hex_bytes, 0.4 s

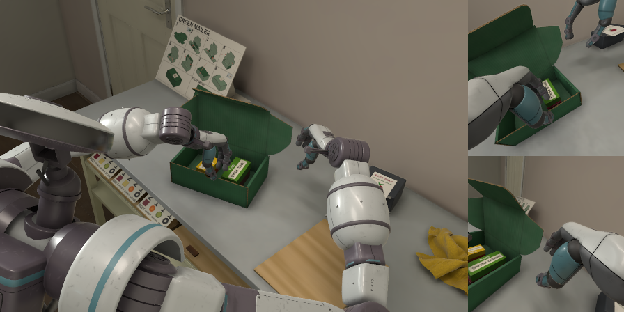R 229 894 1111, -34 88 34, 10 -32 94, 62, tips 21 17 153, 30 99 154, 6 99 155. L -30 937 1078, 15 99 -8, -53 1 -85, 31, tips 21 -32 153, 30 -84 155, 6 -84 154. Base. Camera 1059, 1 63 77, 100 -2 0

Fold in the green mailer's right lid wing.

7B79008477FA8748737A0800800800800800800800800800800800800800800800BB5800800800800800800800800800800800800
